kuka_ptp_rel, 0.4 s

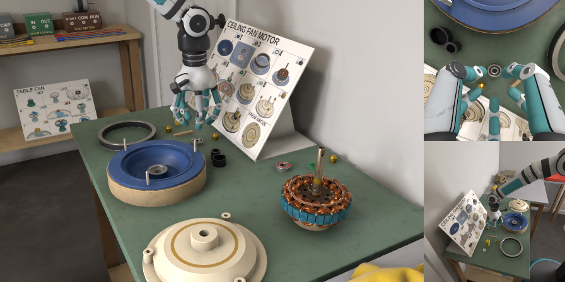R joints 11 41 91 0 47 -81, 639 -107 73, 1 0 -100, 34 94 0, 48, tips 0 -33 146, 30 -10 146, 18 26 146, -18 25 146, -30 -10 146. Torso joints 661. Base. Camera 192 -973 511, 44 77 -46, 87 -50 -1

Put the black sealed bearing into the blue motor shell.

PTP_REL {A1 -0.07, A2 2.22, A3 -0.37, A4 -0.23, A5 -1.50, A6 0.22}
GRIP(28.0)
SET_thumb({thumb_x 0.0, thumb_y 8.4, thumb_z -3.3})
SET_index({index_x -8.9, index_y 3.0, index_z -4.2})
SET_middle({middle_x -6.5, middle_y -8.8, middle_z -4.2})
SET_ring({ring_x 6.5, ring_y -8.8, ring_z -4.2})
SET_little({little_x 8.8, little_y 3.0, little_z -4.2})
